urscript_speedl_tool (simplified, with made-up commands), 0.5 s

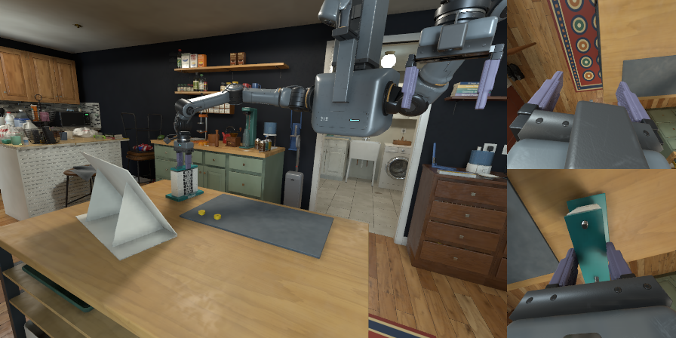R -342 267 1148, 0 100 0, -84 0 54, 49. L 336 -38 432, 0 100 0, -73 0 69, 94. Base. Camera 432, 1 23 97, 100 -5 0

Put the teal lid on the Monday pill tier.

right: speedl(in_tool([0.000, 0.000, 0.015, 0.00, 0.00, 0.00]), a=5)
right: rq_move(87)
left: speedl(in_tool([0.000, 0.000, 0.000, 0.00, 0.00, 0.00]), a=5)
left: rq_move(0)
set_base([0.000, 0.000, 0.000])
